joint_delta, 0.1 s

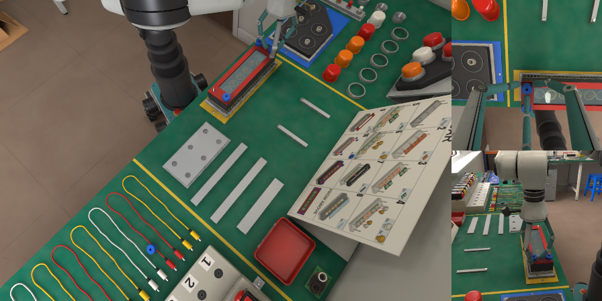R joints 115 -17 -103 86 -71 73 17, 318 279 862, -1 1 -100, -15 -99 0, 32, tips 0 -22 199, 20 11 199, -19 11 200. Torso joints 253. Base. Camera 756 -139 1483, -31 17 -93, 50 87 -1

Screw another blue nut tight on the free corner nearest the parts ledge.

R469503519498466525139499t500500500i500500500m500500500 T503 B500500500
